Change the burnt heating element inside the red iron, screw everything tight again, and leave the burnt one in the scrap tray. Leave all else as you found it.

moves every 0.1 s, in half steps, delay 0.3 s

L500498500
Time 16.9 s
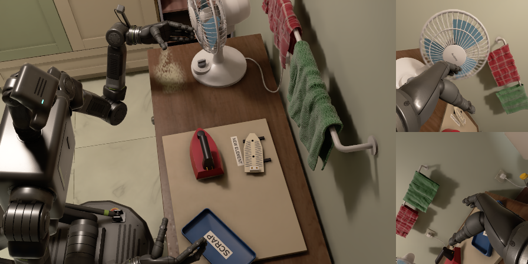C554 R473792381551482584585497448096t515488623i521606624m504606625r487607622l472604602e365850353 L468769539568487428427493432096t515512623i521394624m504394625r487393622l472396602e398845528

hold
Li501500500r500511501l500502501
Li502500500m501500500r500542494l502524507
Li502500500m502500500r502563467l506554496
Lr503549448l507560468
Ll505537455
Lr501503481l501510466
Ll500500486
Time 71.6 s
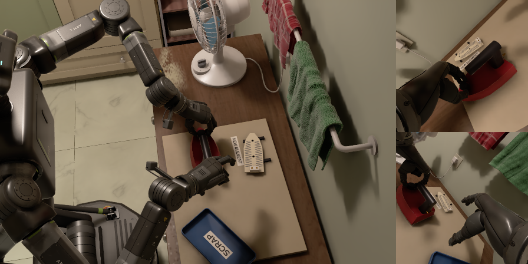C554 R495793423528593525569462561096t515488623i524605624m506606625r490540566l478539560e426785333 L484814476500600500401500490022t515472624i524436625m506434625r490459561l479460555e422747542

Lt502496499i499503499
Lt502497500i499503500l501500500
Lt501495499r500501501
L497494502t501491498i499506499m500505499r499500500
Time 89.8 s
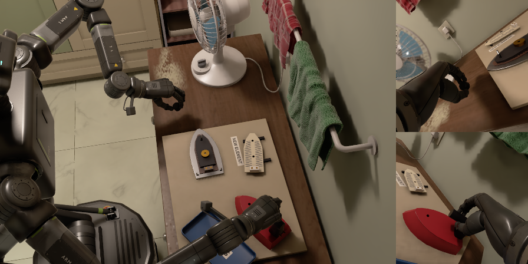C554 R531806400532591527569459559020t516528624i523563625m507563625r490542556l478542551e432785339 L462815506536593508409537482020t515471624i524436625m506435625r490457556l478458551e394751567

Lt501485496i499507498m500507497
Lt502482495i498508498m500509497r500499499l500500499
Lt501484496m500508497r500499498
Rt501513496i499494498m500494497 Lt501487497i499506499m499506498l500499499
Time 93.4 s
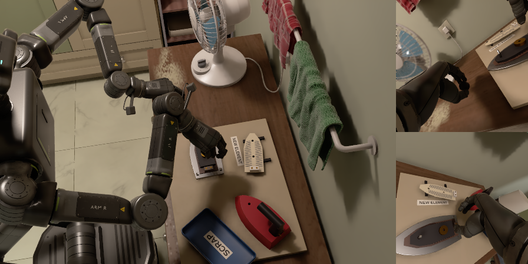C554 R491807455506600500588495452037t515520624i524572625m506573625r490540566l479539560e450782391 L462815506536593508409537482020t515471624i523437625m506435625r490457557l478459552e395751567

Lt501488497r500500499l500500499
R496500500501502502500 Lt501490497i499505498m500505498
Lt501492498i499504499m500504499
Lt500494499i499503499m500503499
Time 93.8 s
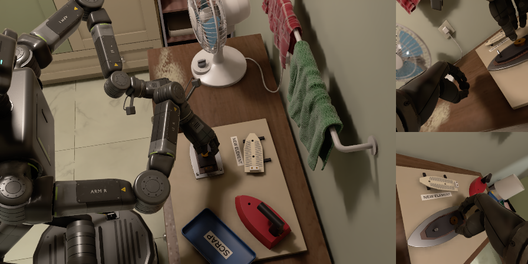C554 R487812461500600500578500437037t515520624i524572625m506573625r490540566l479539560e453770399 L462815506536593508409537482019t515470624i524437626m506435625r489457557l478459552e395750566

Lr500500501l501500501
Lt500495499
Li500502499r500500502l501501502
Lt501496499m500502500r500501502
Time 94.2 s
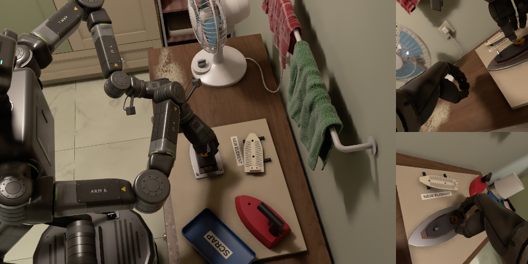C554 R487812461500600500578500437037t515520624i524572625m506573625r490540566l479539560e453770400 L462815506536593508409537482020t515471624i524436626m506435625r490458556l478459551e395751566

Li500501500r500501503l500501502
Lt500495499i499502500m500502499
R500498496 Lt500494499m500503499r500500501
R500500496 Lt500495499
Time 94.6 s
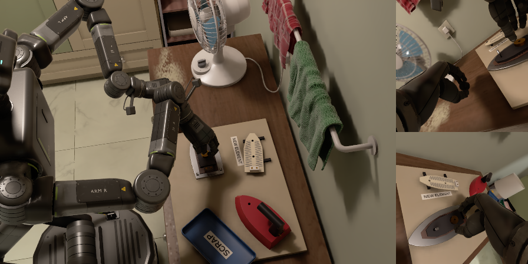C554 R487812461500600500578500437037t515520624i524572625m506573625r490540566l479539560e453770400 L462815506536593508409537482020t515471624i524436625m506435626r490458559l478460553e395751567

Lt500496499m500502499
Lt500497499r500500501l501500501
Li500502499
Lt500497499r500500502l501500502
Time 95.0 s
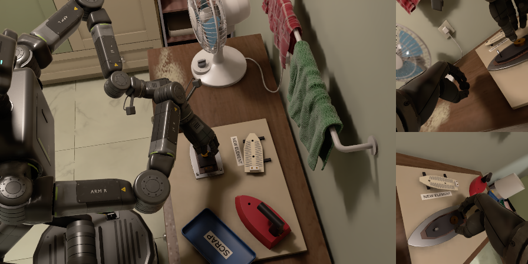C554 R487812461499600500578500437037t515520624i524572625m506573625r490540566l479539560e453770400 L462815506536593508409537482020t515471625i523436626m506435625r490459560l478460554e395751567

R498500497 Lt500493498i500503499m500503499r500500501l500500501
R498510497e502494499 Lt501489497i499504499m500504499r500500498l500500499
R496522497e503488498 Lt501485496i499506498m500506498l500500498
R499528498e504486500 Lt501485496i499507498m500507497r500500497l501499498
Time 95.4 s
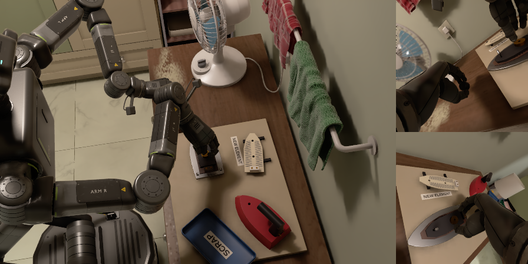C554 R487813461500600500578500437037t515520624i524572625m506573625r490540566l479539560e453770400 L462815506536593508409537482021t515472624i524436625m506435625r490459562l479460556e395751567

R499530498t500503500i500498500m500497500e504488500 Lr500499497l501499498
R499524498t500505500i500495500m500495500e503490501 Lt501487496l500499498
R498518497t500505500m500495500e501492502 Lt501488497m499506498r500499498l500500498
Rt500505500i500495500m500495500 Li499506499r500499498l500499498
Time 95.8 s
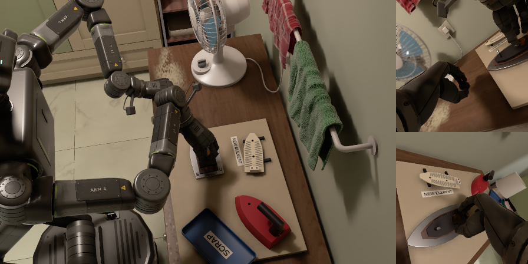C554 R487817461500600500578500437037t515521624i524572625m506573625r490540566l479539560e453769399 L462815506536593508409537482019t515470624i524437625m507435625r490459559l479459554e395751566

R499502498t500504500i500496500m500495500 Lt501489497
Rt500501500i500499500m500499500
Rt500507498i500497499m500497498r500500498l500500499 Lt500491498i499505499m500505499
Rt501514496i499494498m500494497r500500497l500500497 Lt500493498i499504499m500504499
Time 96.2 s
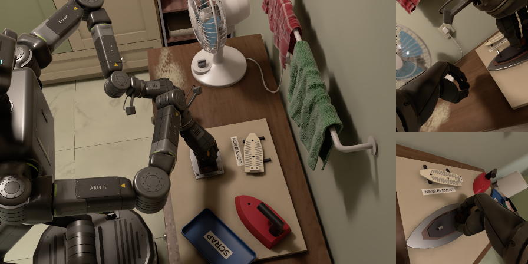C554 R487821461500600500578500437025t515527624i524566625m506567625r490540566l479539560e454767399 L462815506536593508409537482019t515470624i524437625m506435625r490457556l478458551e395750566

Rt502519494i499492498m499492497r500500497l501500497 Lt500494499i499503499m500503499l500500501
Rr500500497 Lt500495499i499502499r500501501l500501501
Rt501518495i499492498m500492498r500500497l501501498 Lt500496499i500502499m500502499r500501503l501501502
Rr500500497l500500498 Lt500496499i500501499r500501503l501501503
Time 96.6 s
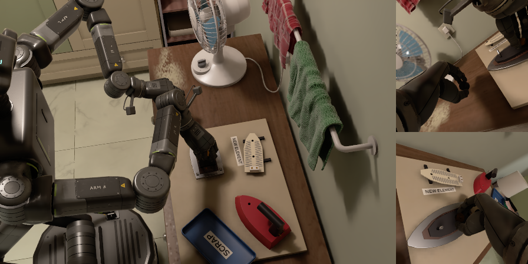C554 R487821461499600500578500437019t515529624i523564625m506564624r490540564l479539558e454767399 L462815506536593508409537482019t515471624i524437626m506435625r490457556l478458551e395750566

Rt501520494i499491498m500492497r500500497l500500498 Lr500501503l501501503
Rt502521493i499491497m499491496r500500497l500500498 Lt500493498i499503499m500503499
R498498497500484500500l500501498 Lt500489497i499505499m500505498r500500499l500500499
R498498497500458500500r500501498l500501498 Lt501486496i499507499m500506498
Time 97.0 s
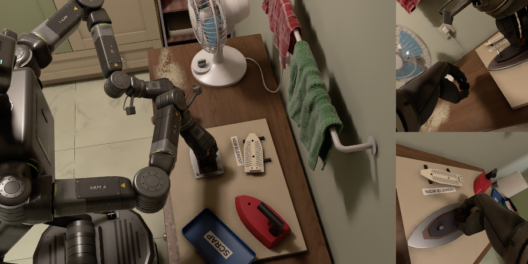C554 R487821461500600500578500437018t515530624i523563625m507563625r490540561l479540555e454767399 L462815506536593508409537482020t515471624i524436625m506435625r490458559l479459554e395750566

R498498497500430500500 Lt501485495i499508498m500507497r500499497l500499498
R500498496500408500500e512476420 Lt501486496i499507498l500499498
R498498497500402500500t501521493r499501499l500501499 Lt501488497i499506498m500506498r499499498
R498498497500412500500 Lt501489497
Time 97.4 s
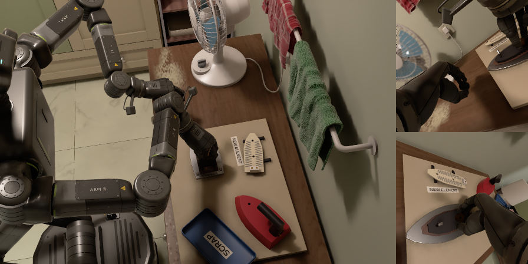C554 R487821461499600500588500452018t516530624i524563625m506563624r490541558l479540552e454767396 L462815506536593508409537482019t515470624i524437625m506435625r490458559l478459553e395750566

R499498498500438500500 Lt500490498i499505499l500500499
R499498498502468499500t500520493r500501499 Lm500505499r500499499
Lt500491498i499504499
Lt500492498m500504499
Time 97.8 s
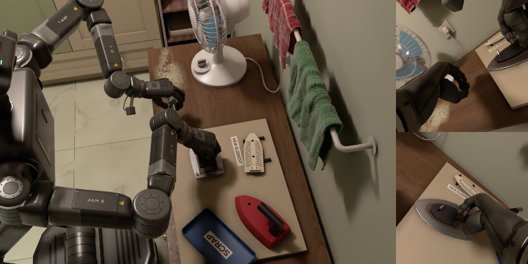C554 R487821461500600499599501511018t516530624i524563625m506563624r490542557l478541551e456763381 L462815506536593508409537482019t515470624i524437625m506435625r490457557l478459552e395751567

Lt500494498i500503499m500503498r500500501l501500501
R499498498500496500500t500518494i498493498m500493497r500501499 Lt500496499i500502500m500502499r500501502l501500502
R499498498500474500500t499514495i499494498m500495498e500490484 Lt500497499r500501503l501501503
R499498498500448500500t499511497i499496499m500496499 Lt501495499r500501503
